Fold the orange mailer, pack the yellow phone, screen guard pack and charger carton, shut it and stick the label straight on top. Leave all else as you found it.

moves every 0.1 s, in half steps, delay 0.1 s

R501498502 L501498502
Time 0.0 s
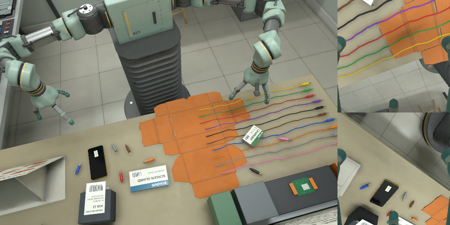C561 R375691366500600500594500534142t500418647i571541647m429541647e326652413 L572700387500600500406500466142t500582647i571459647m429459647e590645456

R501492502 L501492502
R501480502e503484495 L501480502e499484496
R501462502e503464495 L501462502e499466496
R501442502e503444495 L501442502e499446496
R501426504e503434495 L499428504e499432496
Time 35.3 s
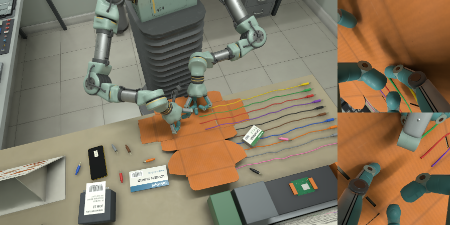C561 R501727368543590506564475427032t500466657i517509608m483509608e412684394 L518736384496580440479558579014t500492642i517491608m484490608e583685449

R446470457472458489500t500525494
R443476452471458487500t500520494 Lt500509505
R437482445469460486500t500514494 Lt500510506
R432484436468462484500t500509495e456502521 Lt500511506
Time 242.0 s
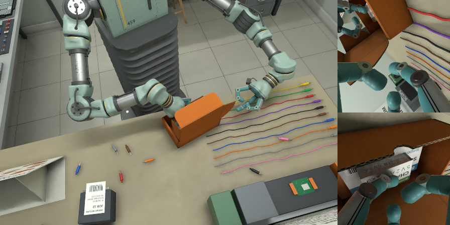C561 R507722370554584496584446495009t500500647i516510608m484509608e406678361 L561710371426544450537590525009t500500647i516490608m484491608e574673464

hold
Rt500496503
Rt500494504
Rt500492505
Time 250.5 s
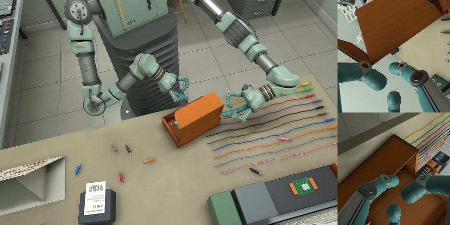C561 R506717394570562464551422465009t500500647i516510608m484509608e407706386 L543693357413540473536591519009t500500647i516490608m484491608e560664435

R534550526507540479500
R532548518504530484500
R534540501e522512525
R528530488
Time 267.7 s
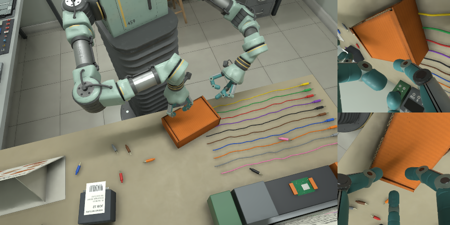C561 R491699366502600490544490411034t500475645i522512645m479513645e423644351 L540700385450576460559565548011t500504648i516490608m484491608e577675475

R368500417473516491500t500505499i494496498m506496498e356506485 L496434499530470473500
R366500417471516492500t500499500i500500501m500500501e357512495 L496442499526474476500
R369500419470516490500t500502500i498499500m503498500 L496452501521478479500
R369500419470516490500t500497502i504502502m497502502 L496468501515486487500
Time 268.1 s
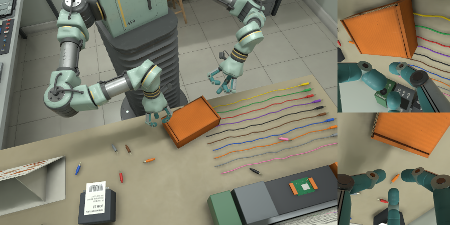C561 R475700354505597478537477410029t500477645i519511645m481511645e407644349 L540692385464586465559550563009t500500647i516490608m484491608e580666470

R369500419470516490500
R369500419471516492500m497502501
R369498419471516492500
R369500419471516492500
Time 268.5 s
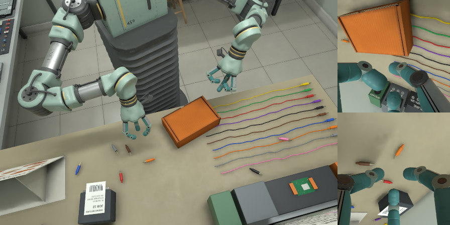C561 R455700342507592463528462412034t500475647i522512646m479512646e384646352 L540689385470590467558544568009t500500647i516490608m484491608e581660466

R369500419470516490500
R371500418470516490500
R371500418470516490500
R376498421471514492500
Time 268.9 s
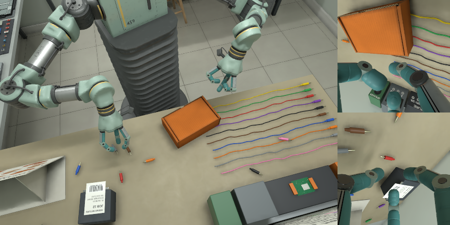C561 R436700329508585449518448416034t500475647i522512646m478513647e363647360 L540689385470590467558544568009t500500647i516490608m484491608e581660466

R383498425473514491500
R399498437475512493500
R417498449479510493500
R445498468
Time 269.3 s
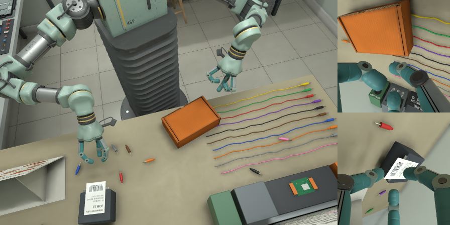C561 R418700318507577437510437423034t500475647i522512646m478513647e347645370 L540689385470590467558544568009t500500647i516490608m484491608e581660466

hold
R488496495
hold
hold
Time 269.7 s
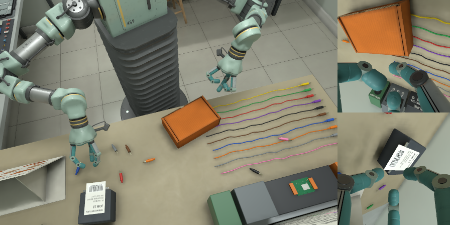C561 R413700314507575434508433426034t500475647i522512646m478513647e343644374 L540689385470590468558544568009t500500647i516490608m484491608e580660466

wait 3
R501498504 L501498504
L503498503
R504498505
hold
hold
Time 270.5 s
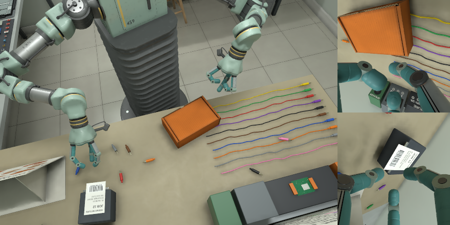C561 R413700314507574434508433426034t500475647i522512646m478513647e343644374 L540689385470590468558544568009t500500647i516490608m484491608e581660466

hold
hold
R499508502491500498500
R498520501483500499500
R499536498470500498500
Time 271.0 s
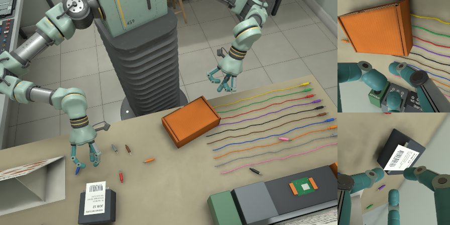C561 R413701314507573432507432427034t500475647i522512646m478513647e343644374 L540689385470590468558544568009t500500647i516490608m484491608e581660466

R500546494462500496500
R502554487455500494500
R503558481450500493500 L501498502
R503558474448500494500
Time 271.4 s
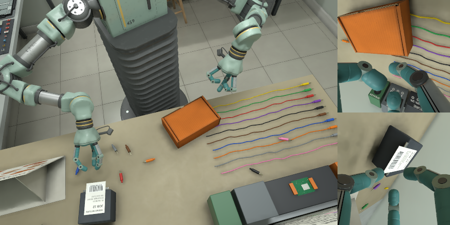C561 R413707312508559420506420441034t500475647i522512646m478513647e343649375 L540689385470590468558544568009t500500647i516490608m484491608e581660466

R503554466446500494500
R506544457450500493500
R508534448457498496500
R508520446470498496500e536540488
